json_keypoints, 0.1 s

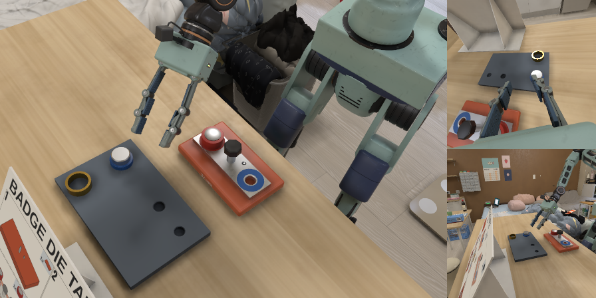R 493 -193 92, 74 15 -65, 19 -98 -1, 52. Camera 863 232 751, -51 -36 -78, -65 75 8
{"arm": {"points": [404.5, -210.9, 170.9, 486.3, -157.3, 92.7, 500.3, -227.8, 92.0]}}

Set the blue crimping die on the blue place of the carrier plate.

{"arm": {"points": [433.7, -217.7, 165.5, 523.4, -178.1, 87.4, 526.1, -249.9, 87.3]}}
